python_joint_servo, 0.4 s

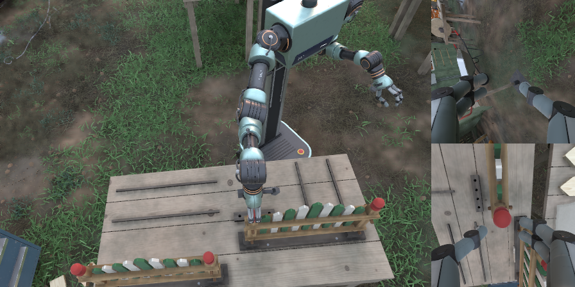R joints 66 47 44 21 -111 -5, 537 -664 373, 8 -3 -100, 86 -50 8, 48, tips 0 -33 146, 12 32 147, -12 32 146. L joints -23 9 137 0 -64 9, 456 263 208, 77 4 -64, -64 -1 -77, 48, tips 0 33 145, 12 -32 146, -12 -32 146. Torso joints 752. Base. Camera 813 -914 1323, -50 26 -82, 56 83 -8
right.servo_j([1.146, 0.823, 0.763, 0.363, -1.929, -0.095])
right.gripper.move(0.048)
right.move_thumb(0.000, -0.033, 0.146)
right.move_index(0.012, 0.032, 0.147)
right.move_middle(-0.012, 0.032, 0.146)
left.servo_j([-0.400, 0.155, 2.393, 0.005, -1.112, 0.157])
left.gripper.move(0.048)
left.move_thumb(0.000, 0.033, 0.145)
left.move_index(0.012, -0.032, 0.146)
left.move_middle(-0.012, -0.032, 0.146)
torso.move(0.752)
base.move(0.000, 0.000, 0.000)

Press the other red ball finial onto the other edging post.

right.servo_j([1.216, 0.906, 0.818, 0.335, -1.950, -0.090])
left.move_middle(-0.012, -0.033, 0.146)
